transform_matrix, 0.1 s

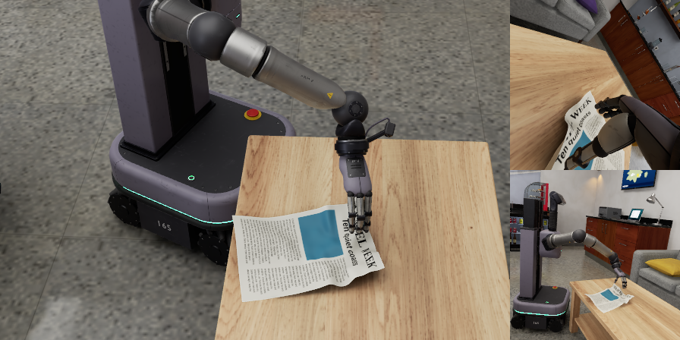R 606 -296 520, -4 -5 -100, 62 -79 2, 81, tips 13 -11 103, 18 89 104, 3 90 105, -10 90 102. Camera 1108 -1379 1699, -42 61 -67, 85 53 -5
matrix: 0.786 0.618 -0.035 0.606 0.616 -0.786 -0.050 -0.296 -0.058 0.018 -0.998 0.520; gripper: 0.081; thumb: 0.013 -0.011 0.103; index: 0.018 0.089 0.104; middle: 0.003 0.090 0.105; ring: -0.010 0.090 0.102

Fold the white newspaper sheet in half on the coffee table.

matrix: 0.786 0.618 -0.035 0.597 0.616 -0.786 -0.050 -0.298 -0.058 0.018 -0.998 0.519; gripper: 0.062; thumb: 0.013 0.002 0.104; index: 0.018 0.072 0.105; middle: 0.003 0.077 0.105; ring: -0.010 0.078 0.102
